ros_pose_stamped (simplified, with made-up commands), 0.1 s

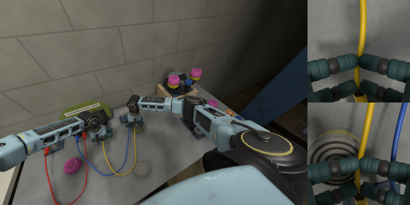R 521 -97 46, 3 14 -99, 18 97 14, 0, tips 19 -6 108, 19 7 108, -19 9 109, -19 -9 109. L 523 102 46, 5 -1 -100, 18 98 0, 0, tips 19 6 108, 19 -7 108, -19 -9 109, -19 8 109. Base. Camera 126 -38 674, 60 -33 -73, -47 -88 0
right_pose: {position: {x: 0.5205, y: -0.0972, z: 0.0458}, orientation: {x: 0.091, y: 0.993, z: 0.069, w: 0.007}}
right_gripper: {position: 0.0000}
right_thumb: {thumb_x: 0.0186, thumb_y: -0.0062, thumb_z: 0.1082}
right_index: {index_x: 0.0186, index_y: 0.0073, index_z: 0.1083}
right_middle: {middle_x: -0.0186, middle_y: 0.0087, middle_z: 0.1093}
right_ring: {ring_x: -0.0186, ring_y: -0.0085, ring_z: 0.1093}
left_pose: {position: {x: 0.5234, y: 0.1020, z: 0.0462}, orientation: {x: 0.091, y: 0.996, z: -0.003, w: 0.023}}
left_gripper: {position: 0.0000}
left_thumb: {thumb_x: 0.0186, thumb_y: 0.0064, thumb_z: 0.1080}
left_index: {index_x: 0.0186, index_y: -0.0075, index_z: 0.1082}
left_middle: {middle_x: -0.0186, middle_y: -0.0090, middle_z: 0.1090}
left_ring: {ring_x: -0.0186, ring_y: 0.0084, ring_z: 0.1092}
base: {forward: 0.0000, left: 0.0000, turn_left: 0.000}

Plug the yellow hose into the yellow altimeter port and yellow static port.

right_pose: {position: {x: 0.5389, y: -0.0977, z: 0.0465}, orientation: {x: 0.091, y: 0.993, z: 0.068, w: 0.008}}
right_thumb: {thumb_x: 0.0186, thumb_y: 0.0030, thumb_z: 0.1010}
right_index: {index_x: 0.0186, index_y: -0.0068, index_z: 0.0961}
right_middle: {middle_x: -0.0186, middle_y: -0.0067, middle_z: 0.0961}
right_ring: {ring_x: -0.0186, ring_y: 0.0068, ring_z: 0.0961}
left_pose: {position: {x: 0.5424, y: 0.1023, z: 0.0469}, orientation: {x: 0.091, y: 0.996, z: -0.003, w: 0.024}}
left_thumb: {thumb_x: 0.0186, thumb_y: -0.0027, thumb_z: 0.1009}
left_index: {index_x: 0.0186, index_y: 0.0066, index_z: 0.0961}
left_middle: {middle_x: -0.0186, middle_y: 0.0062, middle_z: 0.0958}
left_ring: {ring_x: -0.0186, ring_y: -0.0069, ring_z: 0.0960}
base: {forward: 0.0000, left: 0.0001, turn_left: 0.000}
